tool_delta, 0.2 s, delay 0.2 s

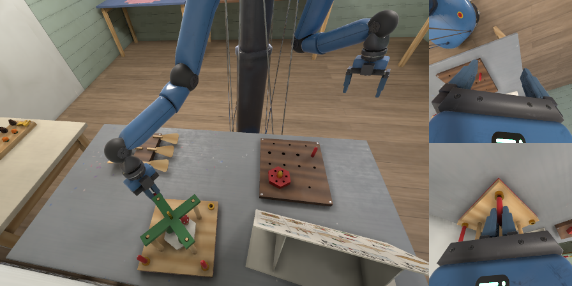R -261 647 319, 27 94 -22, 63 0 77, 13. L 522 488 644, 9 98 -17, 78 -18 -60, 94. Base. Camera 721, -6 76 65, 100 8 0

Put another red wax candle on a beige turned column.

R501500505500501500487 L500500500 B500500500
